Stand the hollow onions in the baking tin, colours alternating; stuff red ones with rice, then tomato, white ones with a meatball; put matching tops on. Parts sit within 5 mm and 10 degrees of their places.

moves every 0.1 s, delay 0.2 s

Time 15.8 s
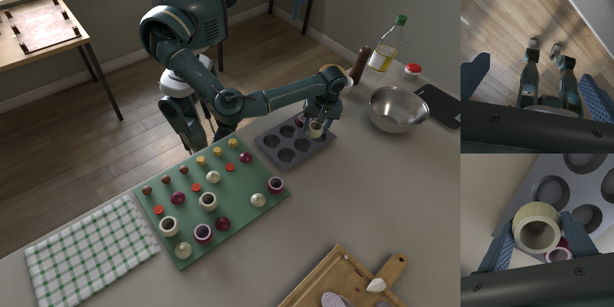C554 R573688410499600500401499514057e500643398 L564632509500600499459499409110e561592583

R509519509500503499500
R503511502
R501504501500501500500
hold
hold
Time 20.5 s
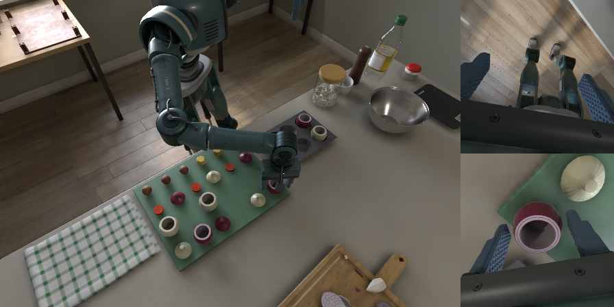C554 R534702363500600500400500494070e461644379 L564632508500600499459499409110e561592583

hold
hold
hold
hold
R503488505500500500496
R508477513
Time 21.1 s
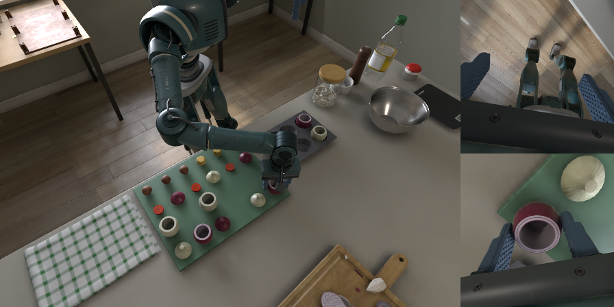C554 R534702363500600500400500494057e461644379 L564632509500600499459499409110e561592583

R518476528500502500500
R526484541500505501500
R530491548500507501500
R531496548500507500500
R531499549500507500500
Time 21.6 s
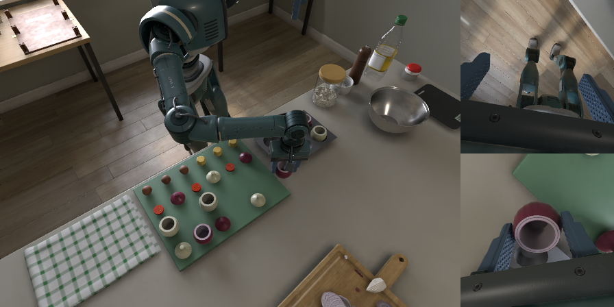C554 R543694375500600500400500498057e466643380 L564632509500600499459499409110e561592583

R531501548500507500500
R531503547500507500500
R528505542500507500500
R520508532500507500500
R513510520500507499500
